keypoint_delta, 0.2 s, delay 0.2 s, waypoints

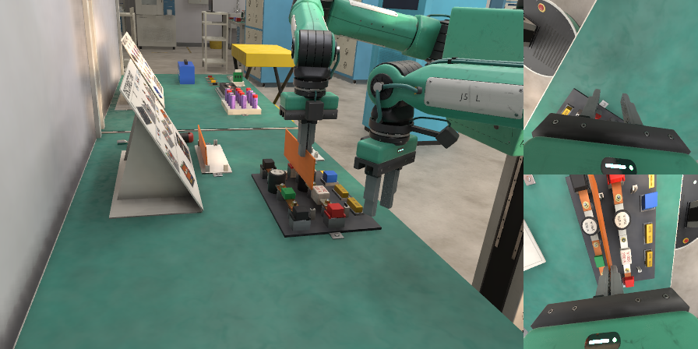R 104 294 872, 0 100 1, 97 0 22, 2. L 218 322 679, 1 100 0, -75 1 -66, 40. Base. Camera 1229, 2 38 93, 100 -4 0

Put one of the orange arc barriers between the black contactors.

R505533492505499501497499499 L500500501499500500500500499 B499500500
